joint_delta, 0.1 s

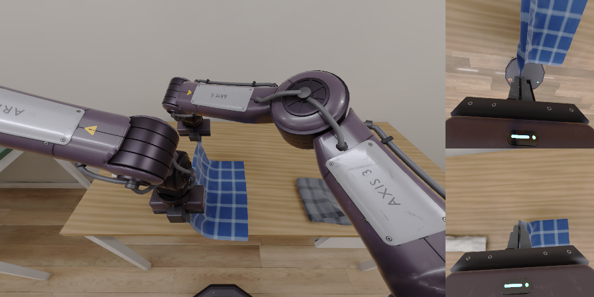R joints 107 -16 -121 52 -62 11 -18, 642 99 991, 42 0 -91, 0 -100 0, 2. L joints 129 31 -115 136 -64 21 13, 319 98 1003, 0 0 -100, 1 -100 0, 3. Torso joints 730. Base. Head 0 45. Camera 138 2 1443, 70 0 -71, 0 -100 0

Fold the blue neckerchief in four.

R501507501509502495501501 L496495500499502499502501 B500500500 E500500
